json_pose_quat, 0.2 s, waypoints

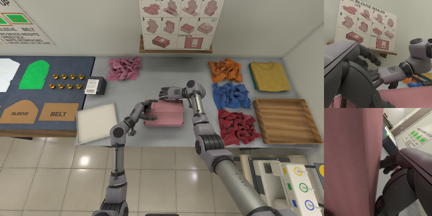R 594 -45 860, 25 27 -93, 0 96 28, 96, tips 15 -12 123, 26 106 124, 5 107 126, -16 106 122, -40 102 103. L 466 39 989, 23 -85 -47, -89 1 -45, 55, tips 16 2 124, 25 -92 126, 5 -44 74, -11 -41 66, -27 -38 60. Base. Head 0 69. Camera 216 0 1654, 36 0 -93, 0 -100 0
{"right": {"position": [0.594, -0.045, 0.860], "rotation": [0.125, 0.016, 0.982, 0.139], "gripper": 0.096, "thumb": [0.015, -0.012, 0.123], "index": [0.026, 0.106, 0.124], "middle": [0.005, 0.107, 0.126], "ring": [-0.016, 0.106, 0.122], "little": [-0.040, 0.102, 0.103]}, "left": {"position": [0.466, 0.039, 0.989], "rotation": [0.192, 0.517, -0.685, 0.476], "gripper": 0.055, "thumb": [0.016, 0.002, 0.124], "index": [0.025, -0.092, 0.126], "middle": [0.005, -0.044, 0.074], "ring": [-0.011, -0.041, 0.066], "little": [-0.027, -0.038, 0.060]}, "base": [0.000, 0.000, 0.000], "head": [0.000, 1.200]}

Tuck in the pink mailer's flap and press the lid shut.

{"right": {"rotation": [0.125, 0.015, 0.982, 0.139], "thumb": [0.015, -0.012, 0.124], "index": [0.026, 0.107, 0.124], "little": [-0.039, 0.103, 0.104]}, "left": {"position": [0.473, 0.039, 0.983], "rotation": [0.154, 0.490, -0.695, 0.504], "gripper": 0.052, "thumb": [0.015, 0.000, 0.124]}, "head": [-0.002, 1.200]}
